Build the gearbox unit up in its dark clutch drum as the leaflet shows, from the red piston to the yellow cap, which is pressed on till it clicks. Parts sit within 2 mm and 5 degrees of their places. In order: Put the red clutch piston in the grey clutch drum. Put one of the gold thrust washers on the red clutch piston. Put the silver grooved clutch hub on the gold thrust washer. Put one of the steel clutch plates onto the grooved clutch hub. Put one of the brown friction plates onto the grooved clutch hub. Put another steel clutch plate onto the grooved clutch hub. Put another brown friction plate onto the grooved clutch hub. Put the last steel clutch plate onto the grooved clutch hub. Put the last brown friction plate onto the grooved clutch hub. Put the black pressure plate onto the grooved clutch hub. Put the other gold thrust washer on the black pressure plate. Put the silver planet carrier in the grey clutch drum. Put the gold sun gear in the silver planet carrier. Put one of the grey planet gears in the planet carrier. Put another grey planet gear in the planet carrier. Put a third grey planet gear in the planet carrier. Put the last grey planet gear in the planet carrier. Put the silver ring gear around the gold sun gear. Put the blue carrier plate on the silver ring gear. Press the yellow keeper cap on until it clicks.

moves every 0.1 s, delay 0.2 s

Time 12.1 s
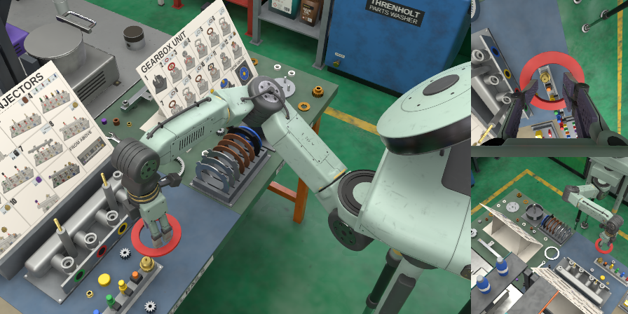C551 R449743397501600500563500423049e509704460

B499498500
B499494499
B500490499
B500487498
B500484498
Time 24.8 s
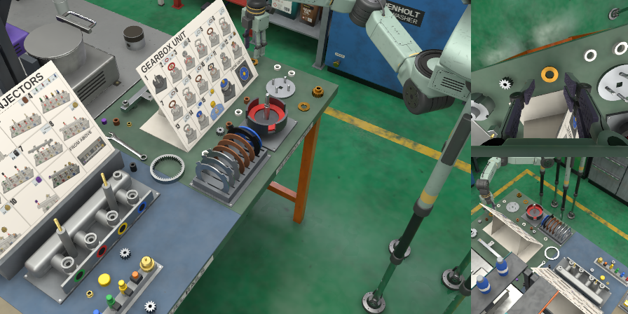C551 R509774600495600496566500425054e600731596

R499513500
R499519500499499500500
R500521500
R500518500
R500512499
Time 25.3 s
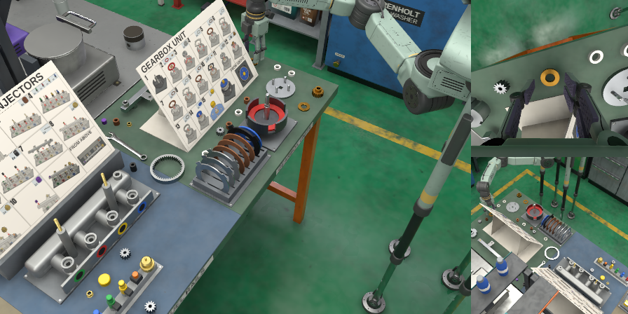C551 R508781601495600495567500425053e600735597

Re502498500
R500501500
hold
R500500500500500500460
R500500500500500500460
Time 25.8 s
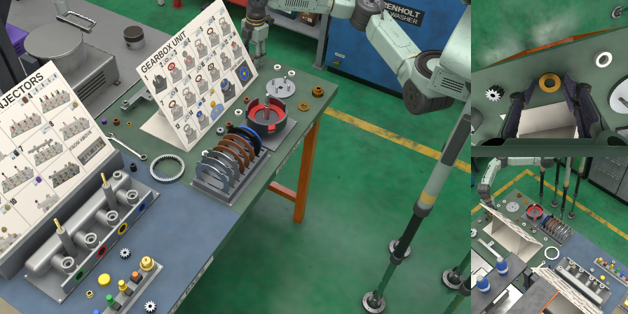C551 R508784600495600495567500425054e601736597

R500500500500500500460
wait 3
R500500500500500500460
R500500500500500500460
R500500500500500500461
hold
